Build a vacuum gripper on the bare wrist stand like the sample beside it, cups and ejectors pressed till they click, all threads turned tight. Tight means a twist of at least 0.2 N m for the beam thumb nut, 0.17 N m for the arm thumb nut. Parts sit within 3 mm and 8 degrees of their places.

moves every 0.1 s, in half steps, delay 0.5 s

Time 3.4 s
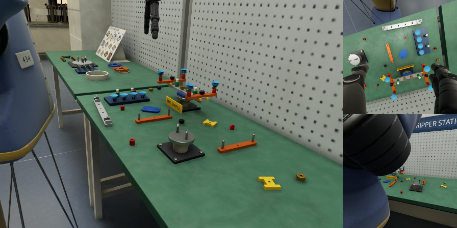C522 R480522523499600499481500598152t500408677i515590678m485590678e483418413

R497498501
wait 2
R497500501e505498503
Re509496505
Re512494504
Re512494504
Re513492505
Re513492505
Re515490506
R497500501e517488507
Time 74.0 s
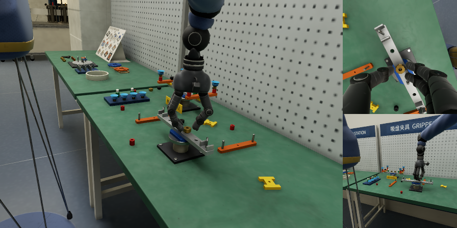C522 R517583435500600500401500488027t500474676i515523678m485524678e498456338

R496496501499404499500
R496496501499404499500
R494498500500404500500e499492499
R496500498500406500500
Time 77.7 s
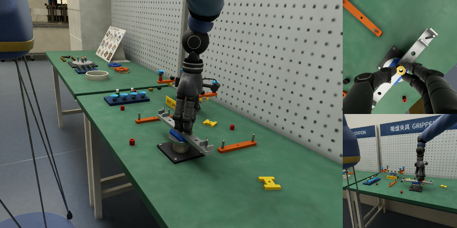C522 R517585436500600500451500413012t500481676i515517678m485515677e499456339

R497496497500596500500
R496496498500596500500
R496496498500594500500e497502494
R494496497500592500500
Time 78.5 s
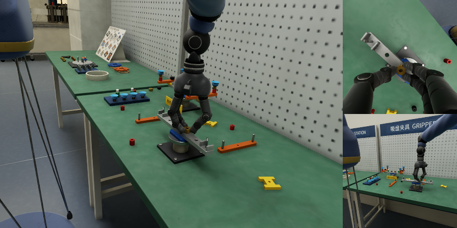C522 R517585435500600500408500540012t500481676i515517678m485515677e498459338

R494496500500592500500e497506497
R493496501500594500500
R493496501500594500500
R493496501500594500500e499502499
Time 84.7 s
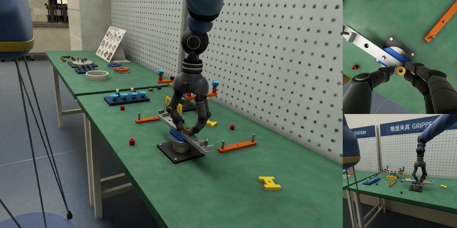C522 R516585435499600500589500454021t500478677i515521678m485521678e499454340

R497496503500538500500t500544473i500466483m500469483
R499496501500558500500
R499496501500576500500t500541474
R500494503500590500500
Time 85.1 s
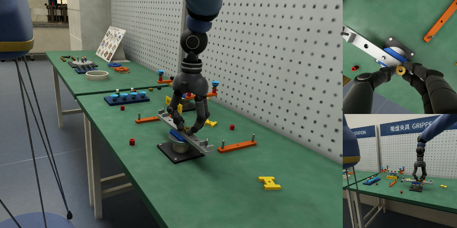C522 R516585435501600500588499452016t500479677i515518679m485517679e499454339

R501494501501596499500i500466482m500473486
R501494501501596499500e500494500
R500494500500596500500
R501494499500596500500
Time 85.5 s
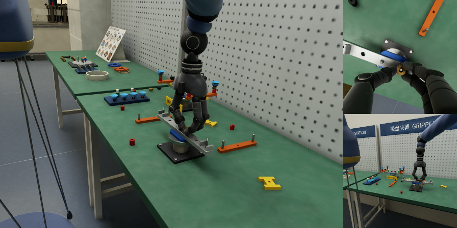C522 R516585436500600500572500430010t500483676i515517677m485514677e499455339

R501494499500598500500e497506494
R500494497501596499500
R500494497501596499500e495504491
R500494497500596500500
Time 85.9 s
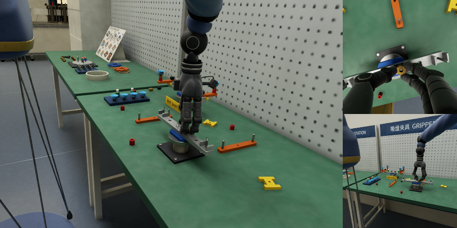C522 R516585436500600500510500401009t500483676i515517678m485513676e499456339

R499494496500596500500
R499494496500598500500e496502493
R497494497501598499500
R496494496501596499500
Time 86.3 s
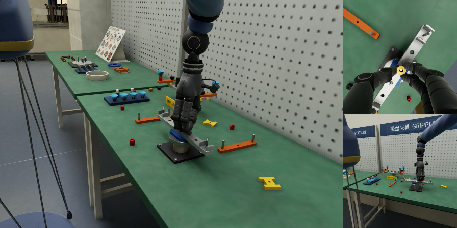C522 R517586436500600500442500419009t500483676i515517678m485513676e499457339

R496494496500596500500
R494494497500596500500e497504497
R494494497500592500500
R494494497500578500500
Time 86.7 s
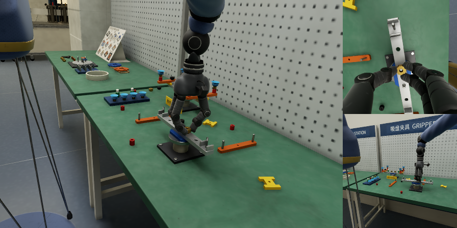C522 R517586436500600500402500478009t500483676i515517677m485513676e499457339

R493494498500558500500
R494494500500532500500
hold
hold
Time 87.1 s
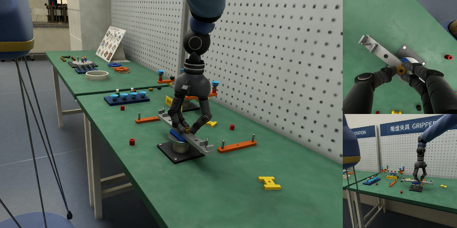C522 R518586435500600500412500548009t500483676i515517677m485513676e498459338

R494494500499520499500e500494497
R494494500499542499500
R494494500500558500500
R494494500501570499500
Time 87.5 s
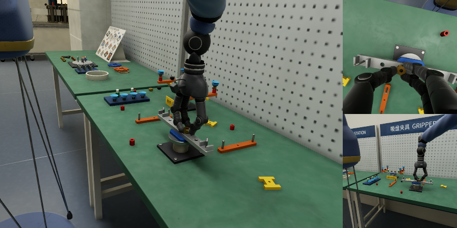C522 R518586435500600500439500579009t500483676i515517677m485513676e498460337

R494494500501574499500
R494494500500572500500e499500499
R494494500500560500500
R496494501500546500500
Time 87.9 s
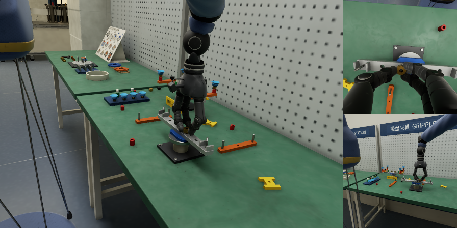C522 R517586435500600500452500588009t500483676i515517677m485513676e498459337

R496494501500526500500
hold
hold
R496494501499524499500
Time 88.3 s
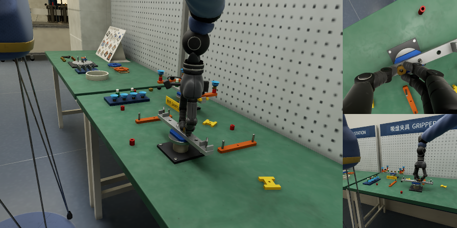C522 R517586434500600500501500600010t500483676i515517677m485514677e497460337

R496494501499546499500
R496494501500552500500
R496494501500548500500e497498494
R496494501500532500500
